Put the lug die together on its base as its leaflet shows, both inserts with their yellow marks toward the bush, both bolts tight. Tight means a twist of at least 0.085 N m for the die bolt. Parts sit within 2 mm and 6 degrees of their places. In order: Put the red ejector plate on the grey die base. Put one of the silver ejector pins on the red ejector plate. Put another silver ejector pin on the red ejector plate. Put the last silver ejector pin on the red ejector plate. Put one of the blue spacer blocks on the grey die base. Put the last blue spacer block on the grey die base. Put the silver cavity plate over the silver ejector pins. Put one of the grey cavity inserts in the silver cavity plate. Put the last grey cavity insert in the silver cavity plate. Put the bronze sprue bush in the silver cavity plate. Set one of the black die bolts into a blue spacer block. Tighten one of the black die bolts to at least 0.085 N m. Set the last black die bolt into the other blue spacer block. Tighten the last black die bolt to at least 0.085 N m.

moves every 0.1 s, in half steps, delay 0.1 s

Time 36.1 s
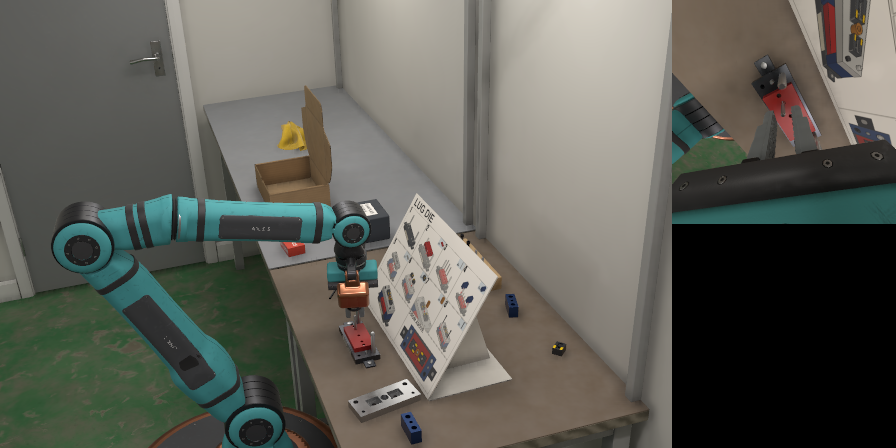C527 R499760642500600500600500500020

R554408550
R562400558
R564394562
R564392562
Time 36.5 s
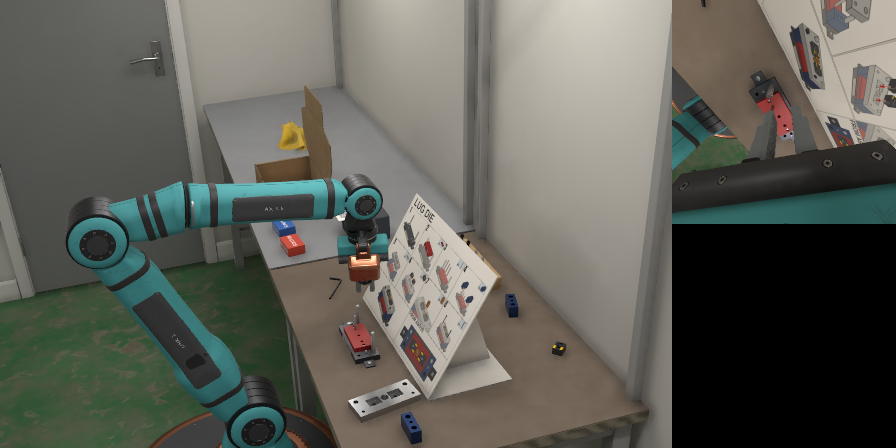C527 R507746649500600500600500500020

R562390562
R562390562
R562390562
R562390564
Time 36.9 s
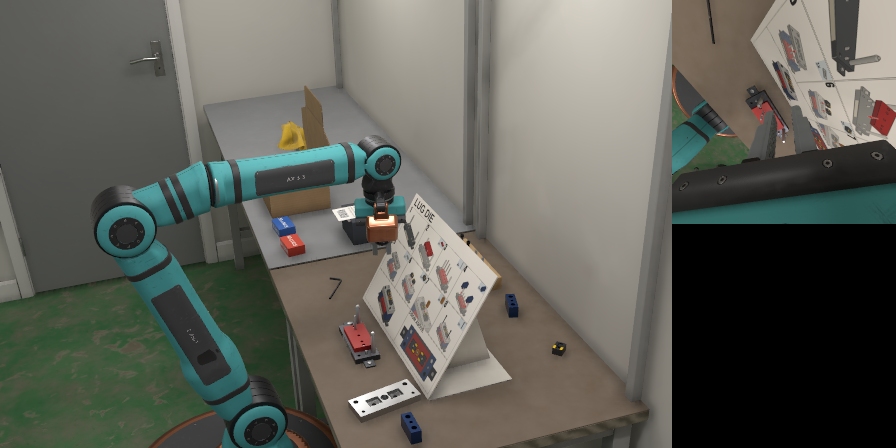C527 R518728659500600500600500500020

R568396566
R574404568
R586422570
R596442572
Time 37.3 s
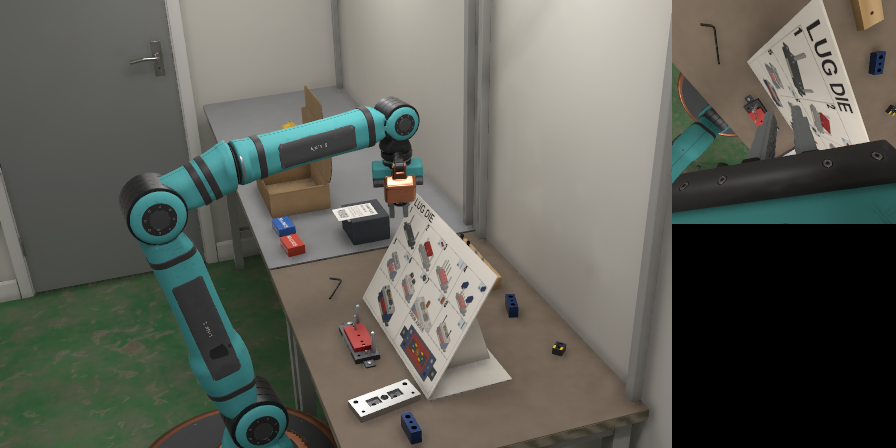C527 R529711670500600500600500500020

R606468574
R614492572
R616516568
R614536564
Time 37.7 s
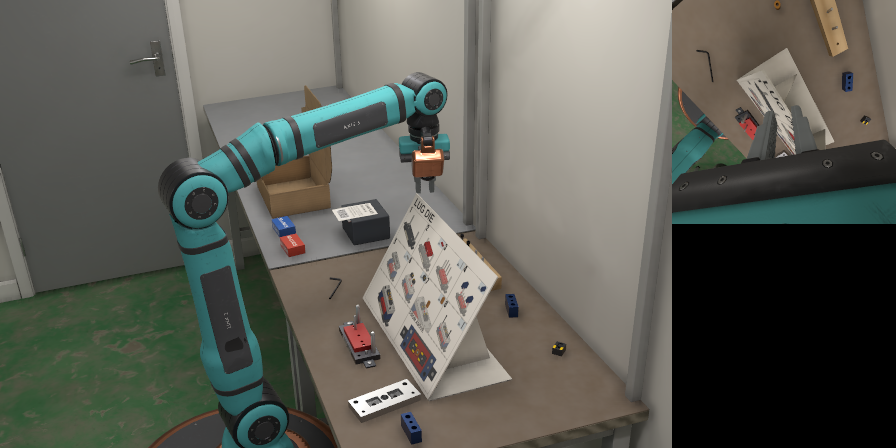C527 R546704682500600500600500500020

R608556558
R600572554
R590588546
R578600540
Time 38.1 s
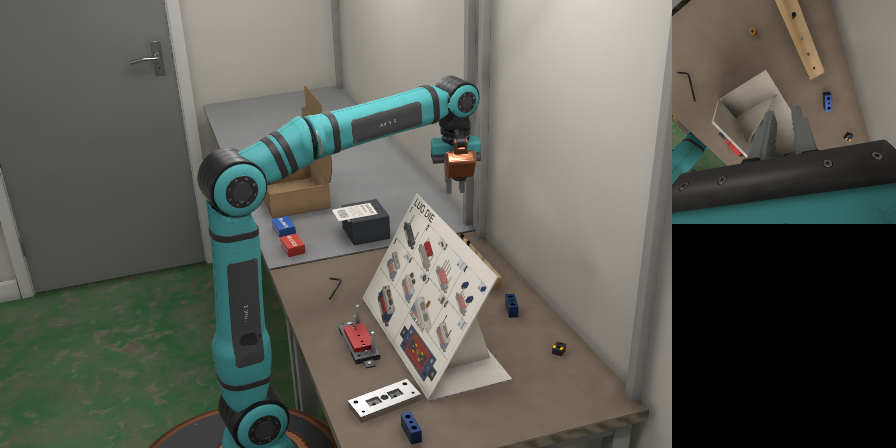C527 R565712692500600500600500500020

R566612532
R552620526
R540626520
R530628514
